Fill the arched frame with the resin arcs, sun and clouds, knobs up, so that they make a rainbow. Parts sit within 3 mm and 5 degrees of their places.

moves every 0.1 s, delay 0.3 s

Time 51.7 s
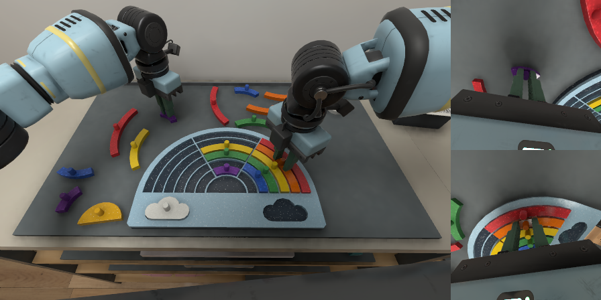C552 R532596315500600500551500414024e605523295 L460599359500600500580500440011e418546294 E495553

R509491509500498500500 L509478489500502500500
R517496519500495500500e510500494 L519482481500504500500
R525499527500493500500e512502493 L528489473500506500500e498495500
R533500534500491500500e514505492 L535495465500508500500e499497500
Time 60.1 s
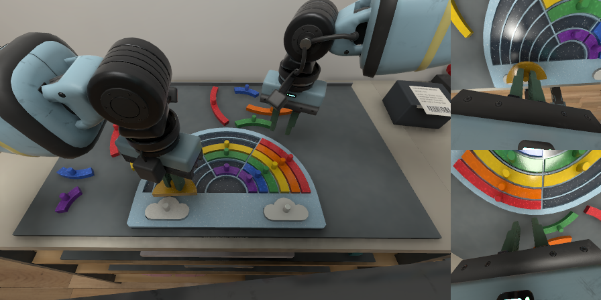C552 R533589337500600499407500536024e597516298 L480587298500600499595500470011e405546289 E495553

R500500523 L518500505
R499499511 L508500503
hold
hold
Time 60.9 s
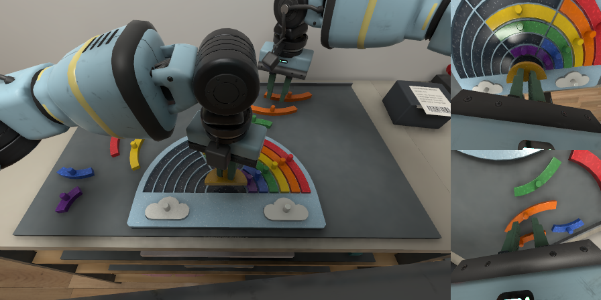C552 R534589363500600500407500537024e583522304 L501587303500600500594500466011e425544296 E495553

R499517500 L500516500
R500513500 L500512500
R500508500500500500476 L500508500500500499513
hold
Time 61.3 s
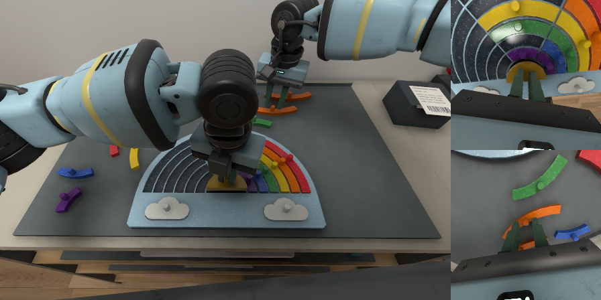C552 R534597362500600500407500537024e583526304 L501594303500600500594500466011e425548295 E495553

hold
hold
R500498500 L500498500
R500490500 L500490500
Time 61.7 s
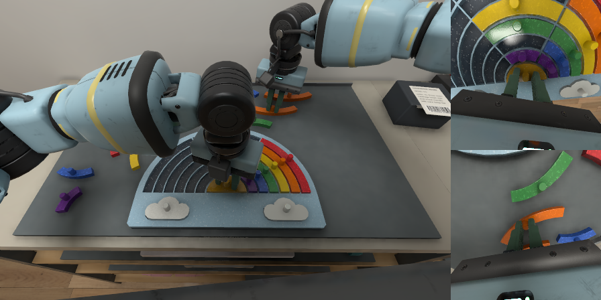C552 R534599362500600500407500537011e583527305 L501596303501600500594499466024e425549295 E495553

R500481499 L499483500
R498477498500495500500 L496483502500498500500
R496478496500489500500 L491488505500495500500
R492482493500479500500 L483494510500489501500
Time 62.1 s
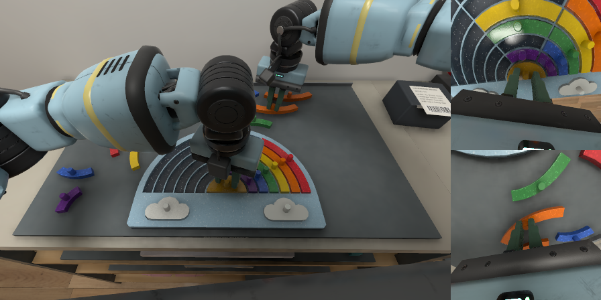C552 R534596362500600500407500537011e583527305 L501593303501600500594499466024e425549295 E495553

R489487490500469500500 L475499514500485500500e478496495
R486494488500460499500 L469500518500481500500
R484498486500455499500 L465500520500478500500
R483501485500454500500e498499500 L463501521500477500500
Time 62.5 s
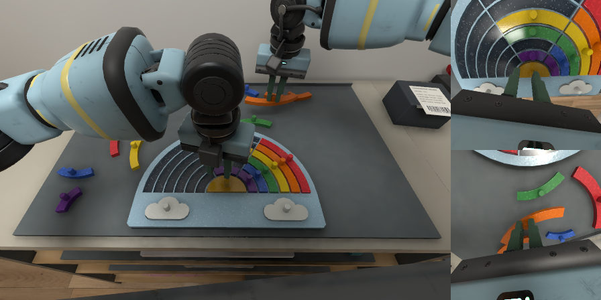C552 R531588359500600500400500508011e584522304 L494589307500600500598500480024e419546294 E495553

R483500485500453501500 L463500522500477500500
R483500485500453500500 L463500522500477500500
R483501485500453500500 L463500521500478500500
R483500485500453500500 L463500521500478500500
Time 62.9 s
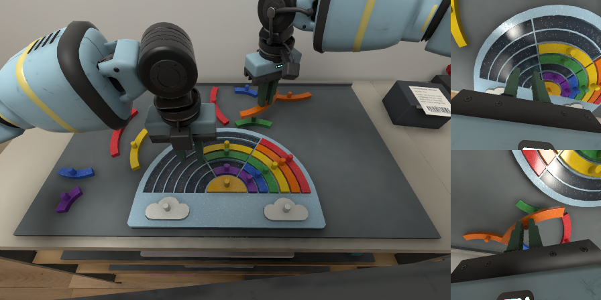C552 R525587354500600500413500450011e583522304 L481590315500600500600500509024e409546291 E495553

R483500485500453500500 L463500521500477500500
R483500484500453500500e494500501 L464500521500477500500
R484500485500453500500e493499501 L464500521500478500500e483496490
R484500485500453500500 L463500521500478501500
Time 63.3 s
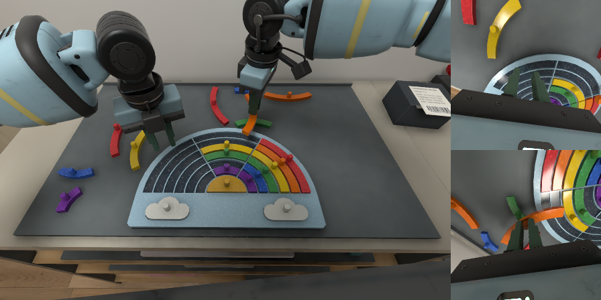C552 R517587347500600500466500406011e582523304 L464590324501600500591499542024e399546286 E495553

R483499485500453500500 L463499522500477501500
R483501485500453499500 L464501521500477500500
R483500486500454500500 L464500520500478500500
R485500487500458500500 L467500519500480500500
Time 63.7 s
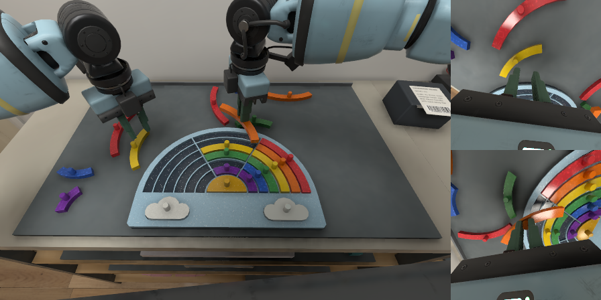C552 R510587341500600500536500407011e579523305 L448589333500600500571500570024e392545282 E495553

R488500488501464500500e493499501 L472500517500483500500
R491500491500474500500 L480500512500488500500
R495500495500484500500 L488500507501492500500
R498500498500493500500 L495500503
